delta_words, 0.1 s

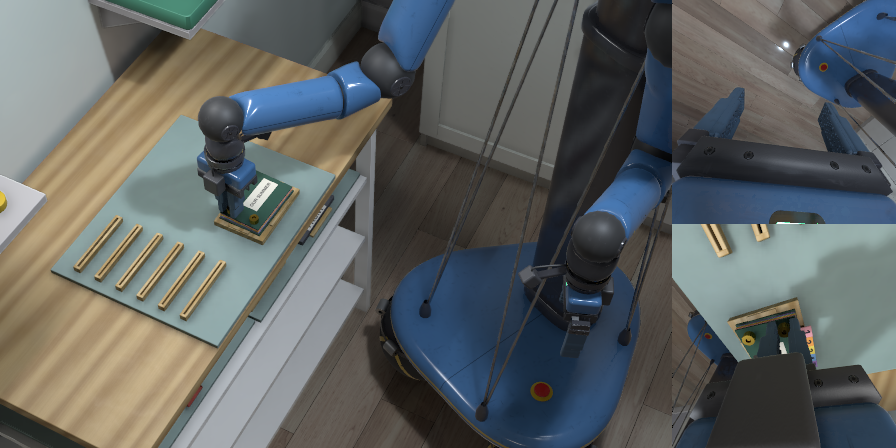R -195 1551 1283, 0 100 0, -82 0 57, 16. L 369 1502 996, -3 100 -1, 11 1 99, 94. Base. Camera 1607, 0 78 62, 100 0 0

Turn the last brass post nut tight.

R right 0 cw 26 close 6 B500500500
